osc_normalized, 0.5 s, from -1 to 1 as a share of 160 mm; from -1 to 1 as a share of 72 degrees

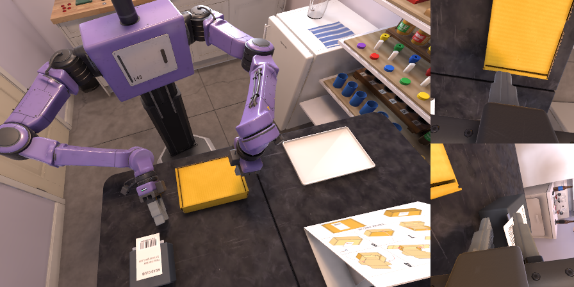R 611 -177 97, 91 -5 -41, 40 -17 90, 30. L 619 107 192, -4 -14 -99, -97 24 1, 0. Base. Camera 819 -32 760, -49 17 -85, 44 89 -7

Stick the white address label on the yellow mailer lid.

[-0.116, -0.234, -0.073, -0.108, -0.192, -0.082, 0.36, 0.000, 0.000, 0.000, 0.000, 0.000, 0.000, 1.00, 0.000, 0.000, 0.000]
